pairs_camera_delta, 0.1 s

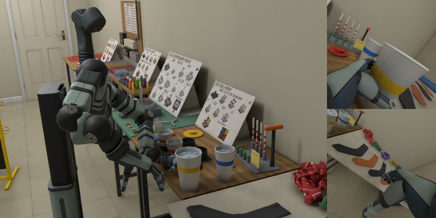R -58 205 965, 5 95 31, 99 -8 11, 81, tips 13 -10 103, 18 89 104, 3 90 105, -11 90 102. L 99 255 1545, 29 38 -88, -96 14 -26, 81, tips 13 31 89, 18 -110 90, 3 -111 91, -11 -111 88. Base. Camera 813, -5 -95 -31

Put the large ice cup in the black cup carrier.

R: position x=+0 y=-1 z=+0 | L: position x=+4 y=+4 z=-11 rotation rx=+0.1 ry=-0.1 rz=+0.0 thumb thumb_x=+0 thumb_y=+0 thumb_z=+0 index index_x=+0 index_y=+0 index_z=+0 middle middle_x=+0 middle_y=+0 middle_z=+0 ring ring_x=+0 ring_y=+0 ring_z=+0 | base forward=+0 left=+0 turn_left=+0.0
